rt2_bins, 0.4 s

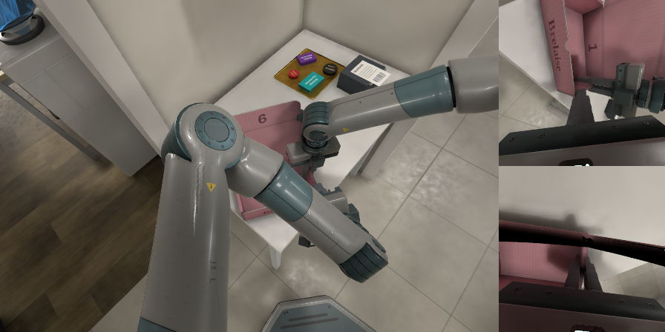R 616 -39 828, 0 1 -100, 10 -100 -1, 10. L 539 -46 889, 78 -1 -62, 62 13 78, 0. Base. Camera 288 115 1539, 48 2 -88, -14 -99 -10

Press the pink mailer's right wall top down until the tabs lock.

0 128 128 128 128 128 128 239 129 128 125 128 128 128 254 128 128 128
